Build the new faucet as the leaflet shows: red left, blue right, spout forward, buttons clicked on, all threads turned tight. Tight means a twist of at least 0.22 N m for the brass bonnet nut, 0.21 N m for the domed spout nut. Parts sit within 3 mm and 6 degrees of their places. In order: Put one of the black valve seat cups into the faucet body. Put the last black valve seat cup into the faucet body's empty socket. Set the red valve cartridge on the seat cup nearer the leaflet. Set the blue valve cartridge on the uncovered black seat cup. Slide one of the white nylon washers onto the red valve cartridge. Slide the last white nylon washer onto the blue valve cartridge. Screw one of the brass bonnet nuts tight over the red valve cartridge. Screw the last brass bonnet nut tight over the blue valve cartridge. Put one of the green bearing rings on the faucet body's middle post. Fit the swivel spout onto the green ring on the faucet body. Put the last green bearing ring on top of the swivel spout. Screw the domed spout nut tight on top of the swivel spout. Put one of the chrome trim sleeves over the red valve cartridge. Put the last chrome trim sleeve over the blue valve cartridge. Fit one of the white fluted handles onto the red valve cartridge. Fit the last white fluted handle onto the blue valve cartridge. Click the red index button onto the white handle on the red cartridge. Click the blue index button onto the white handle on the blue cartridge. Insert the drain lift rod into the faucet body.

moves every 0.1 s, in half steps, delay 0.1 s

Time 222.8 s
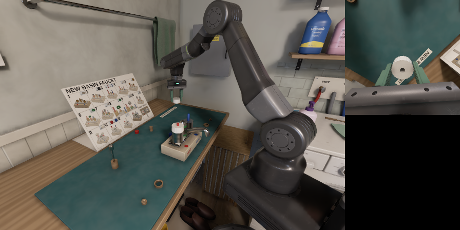C526 R505584474500600500403500476047e544480399

R517464401
R515468401
R515470401
R517472401
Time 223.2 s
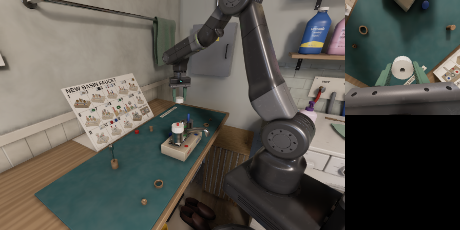C526 R508577452500600500403500476047e552469383

R517474401
R518476399
R518478399
R518482399
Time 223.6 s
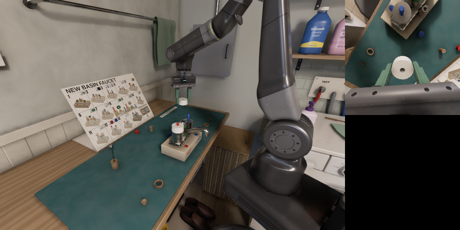C526 R512572430500600500403500476047e562462368

R517488403
R516494411
R512504435
R506512458
